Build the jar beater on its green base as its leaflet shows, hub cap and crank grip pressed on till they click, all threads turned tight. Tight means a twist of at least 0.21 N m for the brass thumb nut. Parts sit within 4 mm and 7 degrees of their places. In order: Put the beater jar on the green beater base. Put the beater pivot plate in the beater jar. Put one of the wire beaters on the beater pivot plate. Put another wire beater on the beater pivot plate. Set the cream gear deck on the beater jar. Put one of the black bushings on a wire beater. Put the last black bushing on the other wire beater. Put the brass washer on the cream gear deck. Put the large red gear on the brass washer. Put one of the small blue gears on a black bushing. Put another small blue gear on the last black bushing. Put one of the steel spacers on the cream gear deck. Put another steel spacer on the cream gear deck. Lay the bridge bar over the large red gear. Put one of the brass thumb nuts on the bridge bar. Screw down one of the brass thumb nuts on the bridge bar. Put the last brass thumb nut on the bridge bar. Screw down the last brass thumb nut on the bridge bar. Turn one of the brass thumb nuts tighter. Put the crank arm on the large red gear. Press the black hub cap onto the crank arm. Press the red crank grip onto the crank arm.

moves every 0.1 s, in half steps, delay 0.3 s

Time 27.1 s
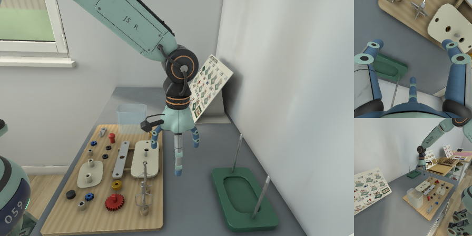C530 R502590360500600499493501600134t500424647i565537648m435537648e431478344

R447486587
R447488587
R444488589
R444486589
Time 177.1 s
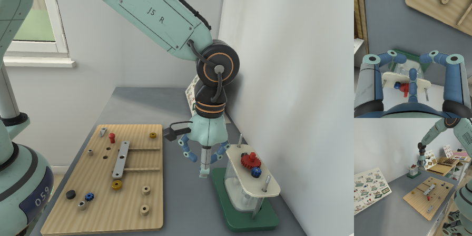C530 R517585339501600500515500599032t500476632i521512633m479512633e443479342

R403536498500544502500
R403536498500542502500
R405536498500542502500
R405536498500544502500
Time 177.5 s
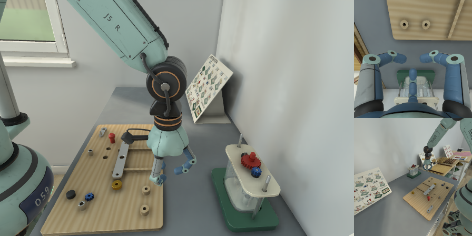C530 R495594338500600500547500588032t500476632i521512633m479512633e433471342

R405538498502542502500
R411538497502540500500
R423536497500536500500
R443532499500528502500
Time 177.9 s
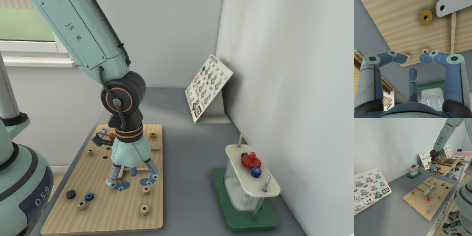C530 R474602338500600500573500568032t500476632i521512633m479512633e426467342

R461528501500520502500
R480516500500510502500
R492506498
R498502500500500500500
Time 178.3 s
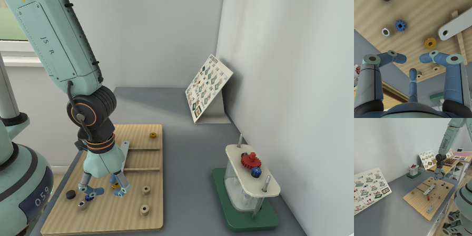C530 R458609338500600500588500548032t500476632i521512633m479512633e425466342

R502500500
hold
hold
B496501500
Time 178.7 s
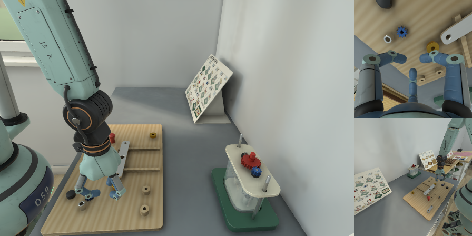C530 R457611338499600500589501546032t500476632i521512633m479512633e426466342

B484503500
B470505500
B464507500
B469506500
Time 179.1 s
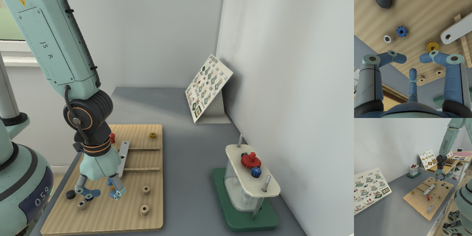C530 R456611338499600500589501546032t500476632i521512633m479512633e425466342

B484503500
hold
R511504498
hold
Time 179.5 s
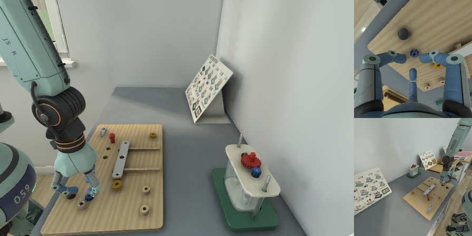C530 R440610340500600500589500546032t500476632i521512633m479512633e411467343

hold
hold
hold
hold
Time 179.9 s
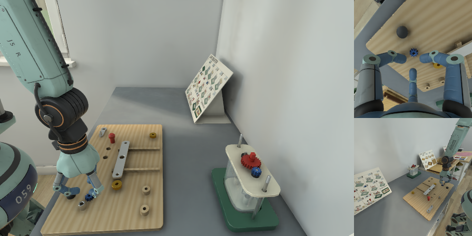C530 R442611340499600500589501546032t500477632i521512633m479512633e411466343

hold
hold
hold
hold
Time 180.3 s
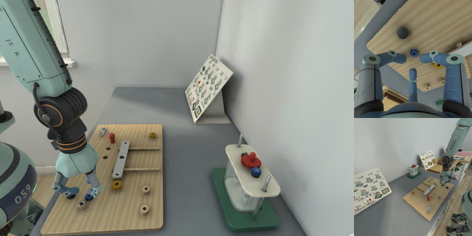C530 R442611340499600500589501546032t500477632i521512633m479512633e411466343

hold
R500508502500484500500
R500516502500470500500
R500518502500464500500
R500516502500464500500
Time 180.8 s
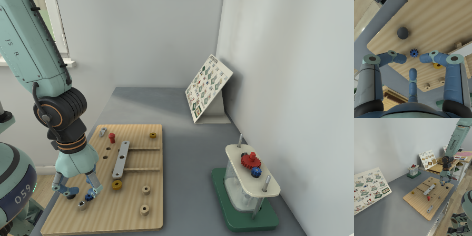C530 R442611340499600500588500547032t500477632i521512633m479512633e411466343

R500518502500464500500
R502518502500466498500
R500522502500474498500
R500524500500486500500
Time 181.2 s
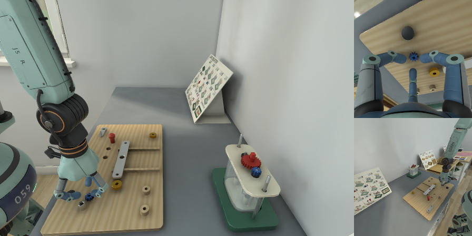C530 R442615340499600500572500569032t500477632i521512633m479512633e415469343

R500516500
hold
hold
R500500500t500505501i495498500m505497500
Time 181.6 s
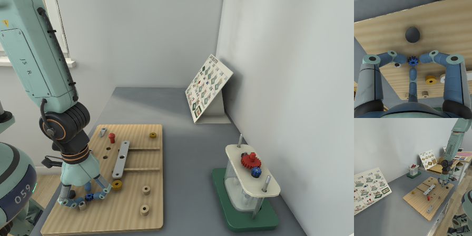C530 R442619340500600500560500580032t500477632i521512633m479512633e419472343

hold
Rt500504500i495498500
Rt500504500i495497500m505497500
Ri495497500m505497500
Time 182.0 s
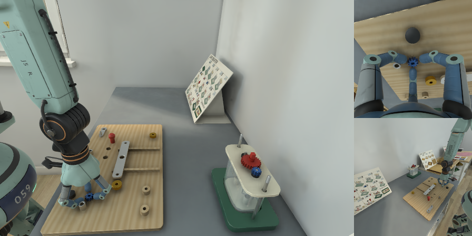C530 R442620340500600500560500580028t500479633i519511633m481511633e420472343

Rt500504500m504498500
Rt500500499i497498498m503499498
Rt500503496i493496494m507497494
Rt500506494i489494491m511494491
Rt500505496i492496494m508496494
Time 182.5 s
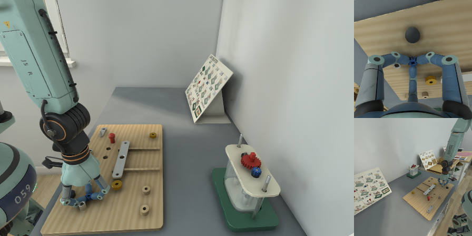C530 R442619340500600500560500580018t500483633i515509634m485508634e420472343

hold
Rt500506497i491495494
Rm509496494
Rt500507496i490494493m510495494
